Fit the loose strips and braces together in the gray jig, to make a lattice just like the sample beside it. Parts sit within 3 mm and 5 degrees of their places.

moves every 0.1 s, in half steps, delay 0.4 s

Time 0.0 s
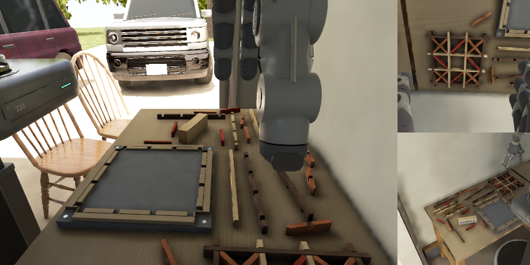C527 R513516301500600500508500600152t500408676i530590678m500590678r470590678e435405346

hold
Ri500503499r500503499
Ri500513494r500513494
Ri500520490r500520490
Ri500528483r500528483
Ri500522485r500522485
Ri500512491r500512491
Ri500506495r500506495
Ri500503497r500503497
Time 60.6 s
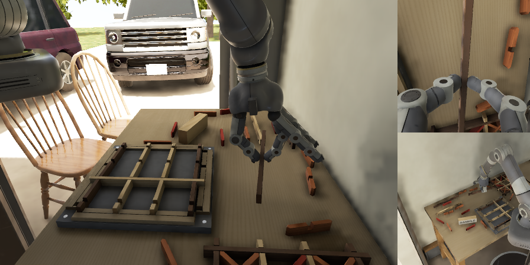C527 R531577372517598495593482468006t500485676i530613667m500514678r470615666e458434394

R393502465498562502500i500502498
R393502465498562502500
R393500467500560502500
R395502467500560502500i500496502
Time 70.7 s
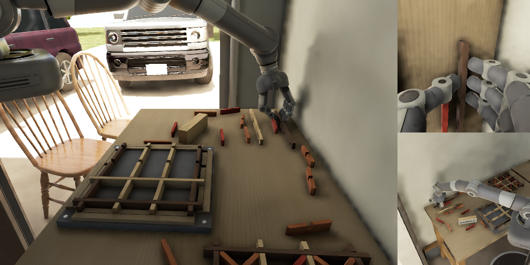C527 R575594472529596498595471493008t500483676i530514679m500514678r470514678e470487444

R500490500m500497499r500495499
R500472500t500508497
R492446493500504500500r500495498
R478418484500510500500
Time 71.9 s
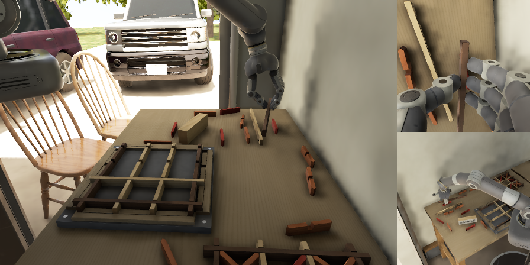C527 R559577460527596491590472466006t500484676i530513678m500513678r470513678e460461448

R405502430501550504500
R407502430501550504500
R407500430501550504500
R407500430503550503500
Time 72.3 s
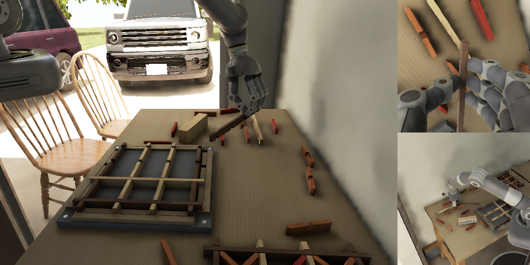C527 R538577444520597483571474434006t500484676i530513678m500513678r470513678e449448451

R407500428503550503500
R407500428501550504500
R410502431501548504500
R417510438502544502500
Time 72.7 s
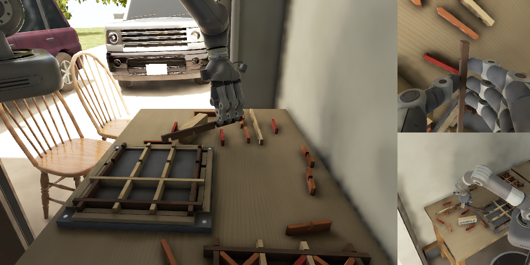C527 R517577429511597479542477412006t500484676i530513678m500513678r470513678e442440452

R434518449502536502500
R461524469500522502500
R485526489
hold
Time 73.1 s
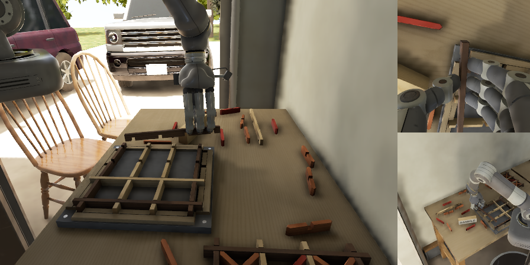C527 R498577415503598479511479403006t500484676i530513678m500513678r470513678e437433449

R500504500
hold
hold
R500500500504502501500
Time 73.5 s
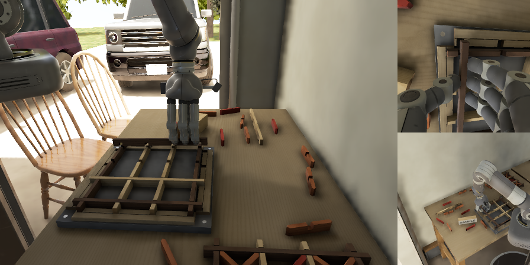C527 R488583407499598480493480402006t500484676i530513678m500513678r470513678e439433447

R500502500506502501500
R502502498506500501500
R500504500506500501500
R500510500
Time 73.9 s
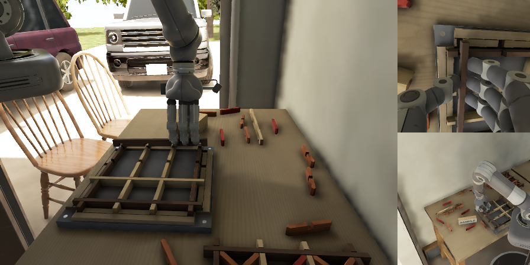C527 R488583407499598480493480402006t500484676i530513678m500513678r470513678e439434447

R500514500
R500510500
R500504500
hold
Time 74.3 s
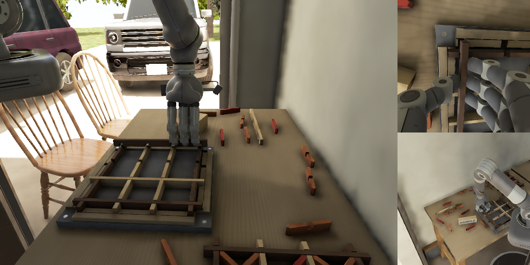C527 R488584407498599485492485401006t500484676i530513678m500513678r470513678e442433443

hold
hold
R500500500498500500500t500506497i500497499m500498499
Rt500502500i500499500m500499500r500499500
R500502500t500499500i500501500m500501500r500501500
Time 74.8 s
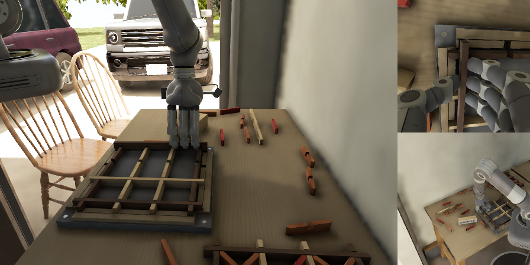C527 R488586407498599485492485401006t500484676i530513678m500513678r470513678e443434443

Rt500498500i500502500m500503500r500502500
Rt500497500i500504500m500504500r500504500
Rt500496500i500505500m500504500r500504500
Rm500503500r500504500
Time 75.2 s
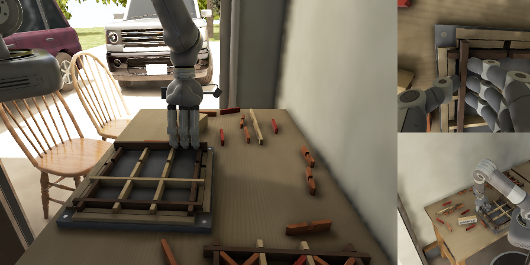C527 R488586407498599484492484402007t500483676i530513678m500514678r470513678e443434443

Ri500503500m500502500r500503500
hold
R500498500
R500486500m500501500
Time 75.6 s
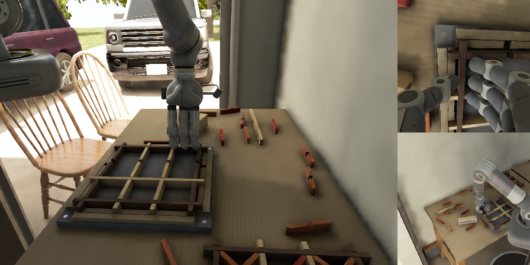C527 R488586407498599484492484402015t500480676i530517678m500517678r470517678e443434443

R500476500
R498482500
hold
hold
hold
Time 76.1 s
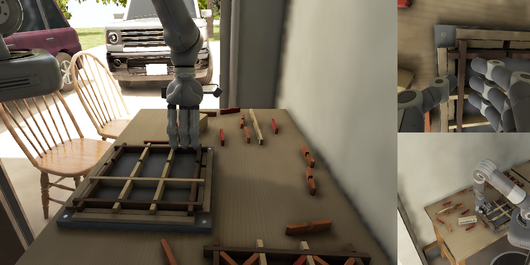C527 R489585407498599484493484402017t500478676i530519678m500519678r470519678e442433443

Ri500501500r500501500
Rt500490503i500515504m500510503r500515504
Rt500469507i500548505m500533507r500548505
Rt500444504i500579494m500550504r500579494
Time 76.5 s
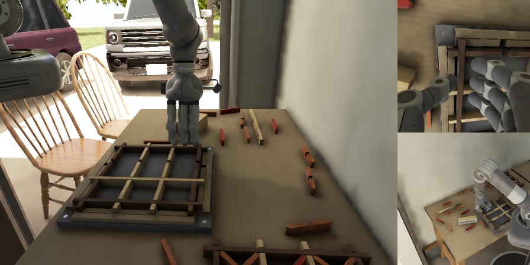C527 R488582407498599484492484402018t500478676i530519678m500520678r470519678e441432443

Rt500442498i500584477m500559497r500584477
Rt500455493i500559475m500542493r500559475
Rm500523494
Rt500487495i500512491r500512490
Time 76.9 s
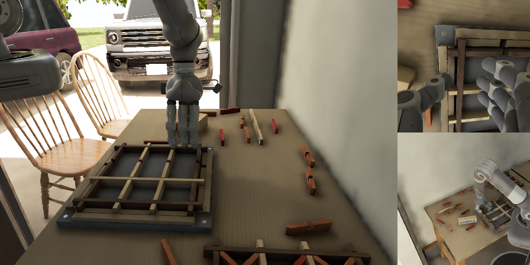C527 R488582407498599484492484402054t500462681i530549684m500539684r470549684e441432443

Rt500493497i500504496r500504496
Rt500497499r500504497
Rt500500499m500498500r500504496
R500494500t500510500m500490500
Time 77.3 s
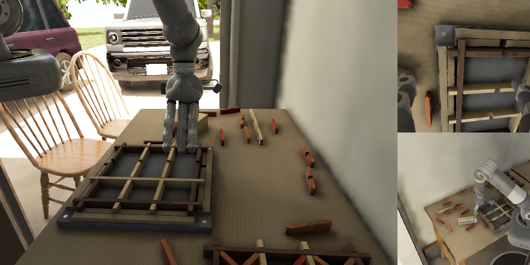C527 R488582407498599484492484402152t500411678i530622660m500589678r470622660e441432444

R500488500t500512500m500488500
R505480505500496500500t500511500m500489500
R511474512500492500500t500509499m500489499
R522478526502484500500t500507500m500489500
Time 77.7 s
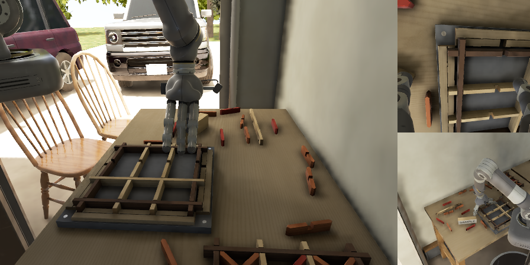C527 R488582407498599484492484402152t500408676i530621661m500589678r470623658e441432444

R537490541502474500500t500506500m500489500
R545500550500468502500t500506500m500488500
R546502552500468502500t500507500m500488500
R546500552502468500500t500508499m500488500
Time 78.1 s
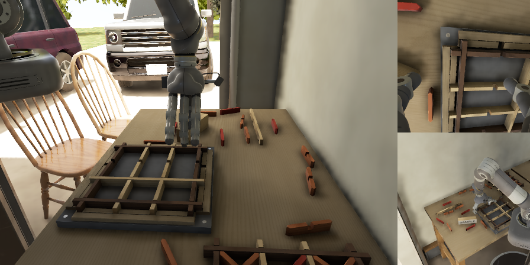C527 R490578409499599484497484401127t500422676i530620661m500572678r470625657e438430444

R543500550504466499500t500509499m500488500
R546500552502466500500t500509500m500488500
R546500552502468500500t500509500m500488500
R544500552502468500500t500509500m500488500
